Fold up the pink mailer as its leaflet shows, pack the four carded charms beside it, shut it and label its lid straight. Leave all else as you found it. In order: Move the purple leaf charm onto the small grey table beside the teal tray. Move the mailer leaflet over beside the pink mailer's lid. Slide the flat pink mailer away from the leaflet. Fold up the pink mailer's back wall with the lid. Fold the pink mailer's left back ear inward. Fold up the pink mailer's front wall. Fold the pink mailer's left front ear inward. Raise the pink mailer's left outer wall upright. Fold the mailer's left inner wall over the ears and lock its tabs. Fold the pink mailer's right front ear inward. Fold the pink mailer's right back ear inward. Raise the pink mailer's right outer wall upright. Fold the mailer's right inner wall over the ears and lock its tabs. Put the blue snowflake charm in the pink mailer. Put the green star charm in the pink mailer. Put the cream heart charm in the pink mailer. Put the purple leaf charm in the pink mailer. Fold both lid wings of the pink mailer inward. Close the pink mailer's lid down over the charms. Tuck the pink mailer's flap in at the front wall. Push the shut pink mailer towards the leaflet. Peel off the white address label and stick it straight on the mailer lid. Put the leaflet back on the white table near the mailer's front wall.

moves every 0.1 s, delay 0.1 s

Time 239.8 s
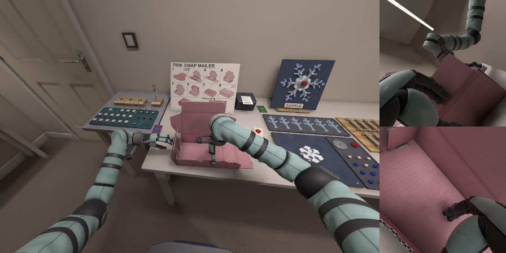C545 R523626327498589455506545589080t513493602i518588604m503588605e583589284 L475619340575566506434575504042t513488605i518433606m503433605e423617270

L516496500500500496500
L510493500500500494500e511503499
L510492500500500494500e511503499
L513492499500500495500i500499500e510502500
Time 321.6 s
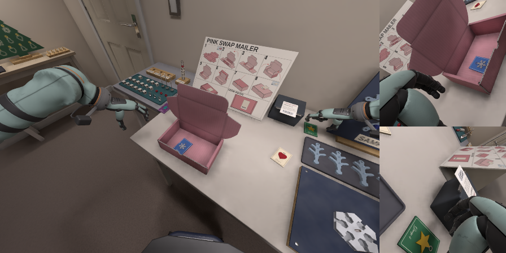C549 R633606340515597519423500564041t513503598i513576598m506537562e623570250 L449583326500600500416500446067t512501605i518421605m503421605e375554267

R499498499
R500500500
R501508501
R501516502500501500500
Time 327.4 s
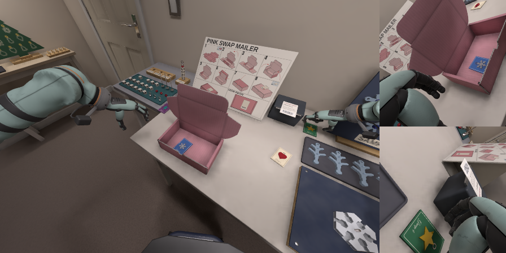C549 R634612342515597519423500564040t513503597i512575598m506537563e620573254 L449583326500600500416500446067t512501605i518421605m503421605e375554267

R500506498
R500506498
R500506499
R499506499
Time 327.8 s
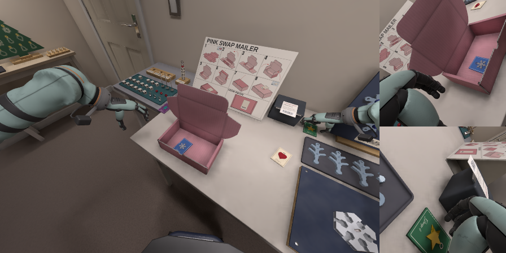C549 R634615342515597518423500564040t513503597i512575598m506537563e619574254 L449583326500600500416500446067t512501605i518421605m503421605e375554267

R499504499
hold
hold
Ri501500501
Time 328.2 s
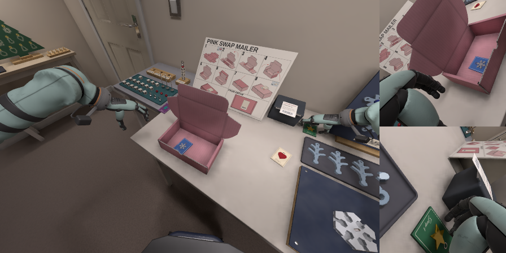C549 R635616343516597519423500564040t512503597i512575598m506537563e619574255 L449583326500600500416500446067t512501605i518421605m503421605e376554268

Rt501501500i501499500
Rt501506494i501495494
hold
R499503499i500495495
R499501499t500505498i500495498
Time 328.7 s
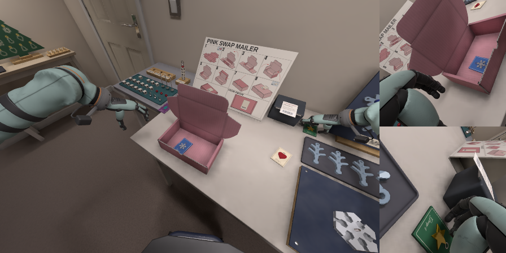C549 R634617342515597518423500564034t513507593i513571593m506537563e619575255 L449583326500600500416500446067t512501605i518421605m503421605e376554268

R500500498t500506499i500495499
R500501498
Rt500499500i500499500
Rt500501500i500496499m500500498
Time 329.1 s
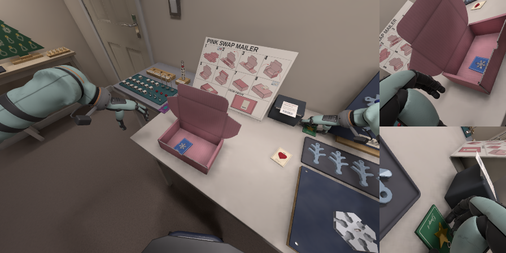C549 R634618342515597519423500564029t513511591i513568591m506537563e619575255 L449583326500600500416500446067t512501605i518421605m503421605e376554267

R499501499499504501500t501502500m500500497
R499500499497510503500t501504499i501494499
R498500498496514504500m500500497
R498500498495516504500m500500497
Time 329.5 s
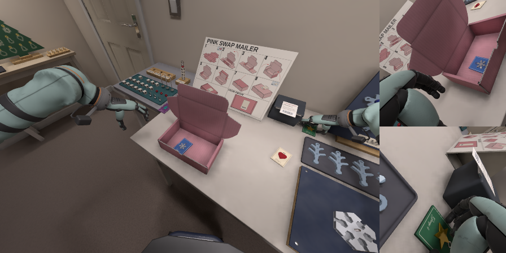C549 R634618342514598514430500571029t512511591i513568591m506537560e619575254 L449583326500600500416500446067t512501605i518421605m503421605e375554267

R498501498496517505500
R498501499497517506500
R499501498497516506500m500500498
R499501498497516506500
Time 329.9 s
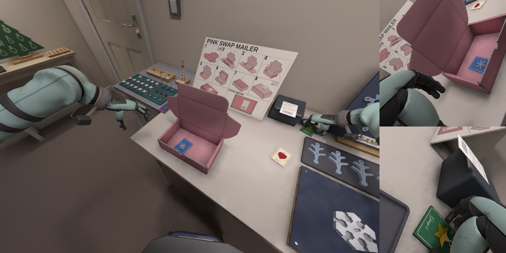C549 R633618342509599506449500586028t512512591i513569591m506537557e621575252 L449583326500600500416500446067t512501605i518421605m503421605e376554268

R499501498497516506500
R498501498497516506500
R499501498498513504500t501503499m500500498
R499501499
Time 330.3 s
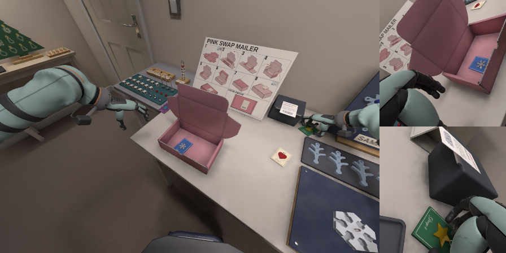C549 R632618341501600500470500595028t513512591i513569591m506537556e622575250 L449583326500600500416500446067t512501605i518421605m503421605e376554268

hold
R500501499500500501500m500501498
hold
hold
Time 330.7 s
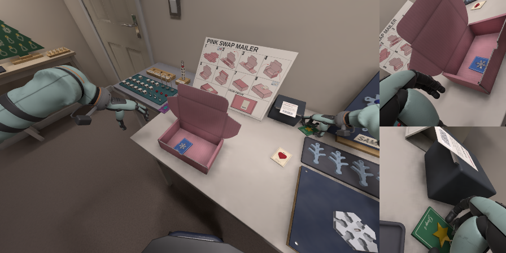C549 R632618341500600500473500596028t513512591i513569591m506537554e622574249 L449583326500600500416500446067t512501605i518421605m503421605e376554268

R499500499500499500500t500502500i500497500
R499499499500497500500t500499500i500500501m500499501
Ri500501500
R500498499t499498500i500502501
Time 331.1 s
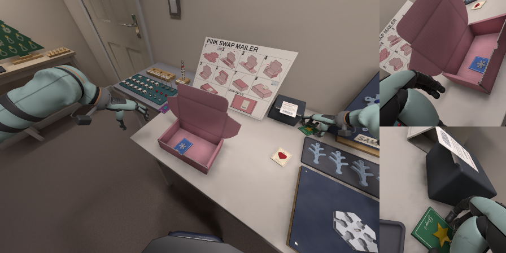C549 R632617341500600500470500596029t513511591i513569591m506537553e622574249 L449583326500600500416500446067t512501605i518421605m503421605e375554267

R500497499t499497501i500503503
Rt500496502i500504504
R499497498t500494506i500504505m500500504
Ri500504504m500500505
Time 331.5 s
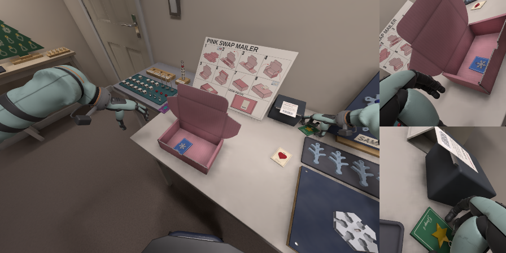C549 R632617341500600500470500596033t513508592i513572594m506537554e622574249 L449583326500600500416500446067t512501605i518421605m503421605e375554267

R500499499i500504504m500500505
Rm500500505
Rt500498500i499502500m500500504
Rt500504495i499497495
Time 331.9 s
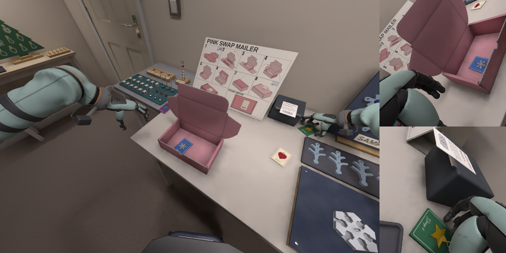C549 R632616341500600501470499596038t512505597i513574598m506537560e622574249 L449583326500600500416500446067t512501605i518421605m503421605e376554268

R500504499t500505494
Ri500495494
R499502499t501504497i501495497
R499501499t501505499i501495499
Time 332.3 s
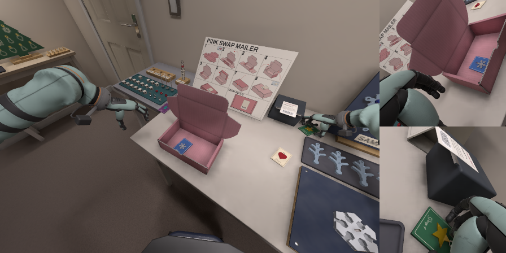C549 R632617341500600500470500596031t513509591i512570592m506537562e622574249 L449583326500600500416500446067t512501605i518421605m503421605e375554267

R500501498t501505500i501495500
R500502499t500501500i500498500
Rt500503500i500496499m500500498
Rm500500497
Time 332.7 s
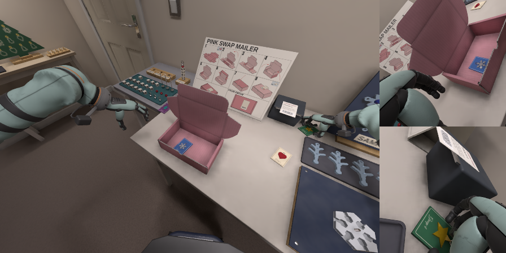C549 R632618342500600501470499596029t513511591i513569591m506537562e622575250 L449583326500600500416500446067t512501605i518421605m503421605e376554268

Rt500505499i501495499
R500499499m500500497
R500494499
R500489499
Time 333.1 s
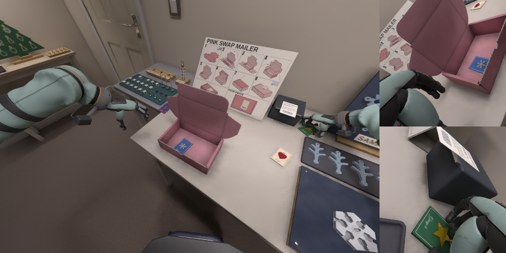C549 R632618341500600500470500596028t513512591i513569591m506537559e622575250 L449583326500600500416500446067t512501605i518421605m503421605e376554268

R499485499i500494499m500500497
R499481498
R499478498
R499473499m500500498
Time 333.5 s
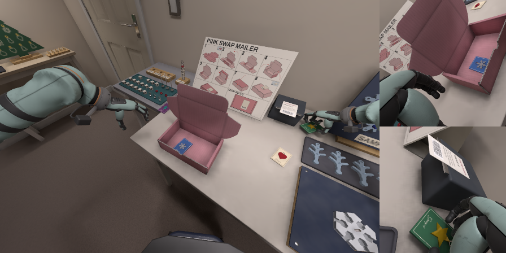C549 R632611341500600500470500596028t513512591i513569591m506537556e623572249 L449583326500600500416500446067t512501605i518421605m503421605e375554267

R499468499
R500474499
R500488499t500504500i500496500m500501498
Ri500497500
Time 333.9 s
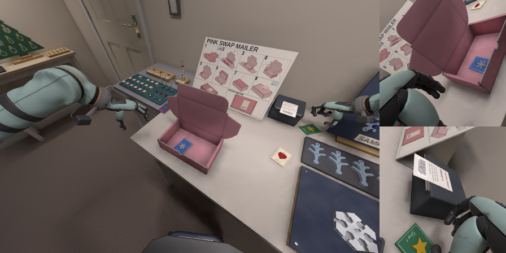C549 R632601341500600500470500596022t513516590i514563590m506537554e624567249 L449583326500600500416500446067t512501605i518421605m503421605e375554267

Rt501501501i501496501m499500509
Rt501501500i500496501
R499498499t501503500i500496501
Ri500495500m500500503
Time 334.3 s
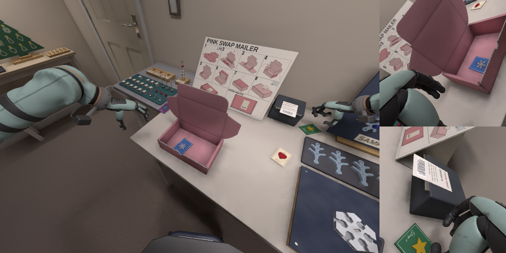C549 R632601341500600500470500596017t514518590i514559591m505537561e624567249 L449583326500600500416500446067t512501605i518421605m503421605e375554267

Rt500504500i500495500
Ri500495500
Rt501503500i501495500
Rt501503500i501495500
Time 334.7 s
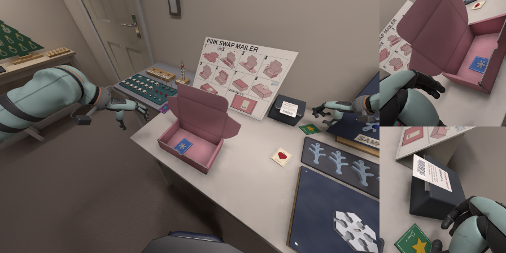C549 R632601341500600500470500596010t514522590i515554592m505536562e624567249 L449583326500600500416500446067t512501605i518421605m503421605e375554267

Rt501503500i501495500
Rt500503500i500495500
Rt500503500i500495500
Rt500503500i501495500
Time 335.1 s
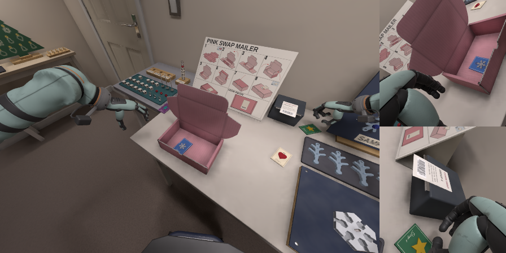C549 R632601341500600500470500596004t515525590i515548592m505536562e624567249 L449583326500600500416500446067t512501605i518421605m503421605e375554267

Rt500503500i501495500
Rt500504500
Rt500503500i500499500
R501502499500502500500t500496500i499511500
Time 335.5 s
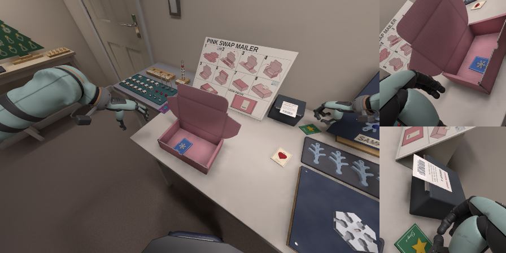C549 R632601341500600500470500596000t515529591i516543592m505536562e624567249 L449583326500600500416500446067t512501605i518421605m503421605e375554267

R503506500500504500500t499489501i498517500
R504509500500505500500t498484500i497520499
R504511500500506500500t497483501i497520501
R502511500500505500500t499485506i498518506
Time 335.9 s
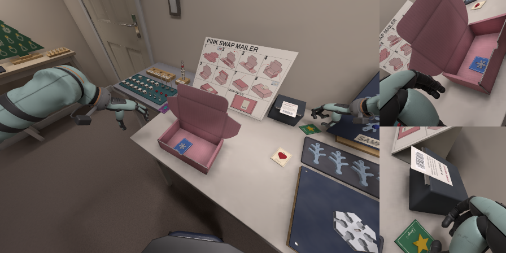C549 R634604342500600500476500597018t514518591i514560592m505536562e624568249 L449583326500600500416500446067t512501605i518421605m503421605e375554267

R500509500t499487506
R500509500t500492505
R500509499
R499508498
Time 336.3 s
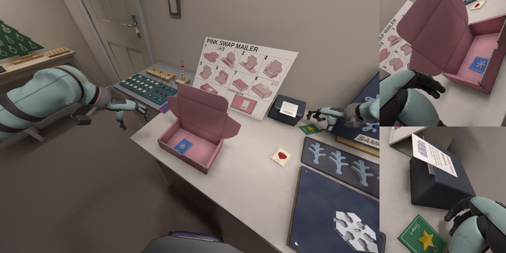C549 R634610342500600500479500598039t513504597i513576598m505536562e623570249 L449583326500600500416500446067t512501605i518421605m503421605e375554267

R499507498
R500507499
R500507500
R499505499
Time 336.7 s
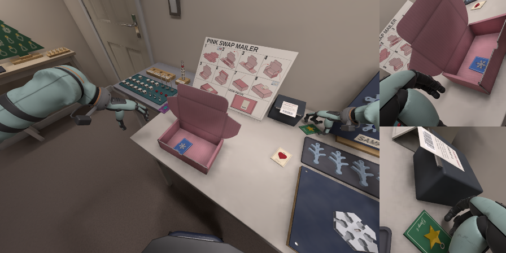C549 R634614342499600500479500598040t513503598i513576598m505536562e623572249 L449583326500600500416500446067t512501605i518421605m503421605e375554267

R499504499
R499503499
R499503499
R500502499
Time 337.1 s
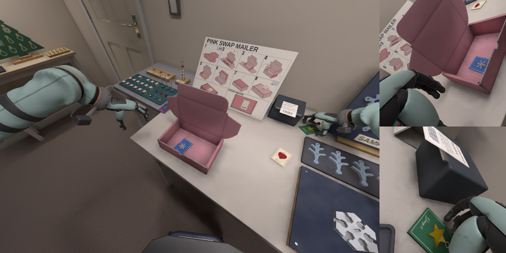C549 R634616342500600500479500598040t513503597i513576598m505536562e622573249 L449583326500600500416500446067t512501605i518421605m503421605e375554267

hold
hold
hold
R500502499t500503496i500496496
Rt500505494i500495494
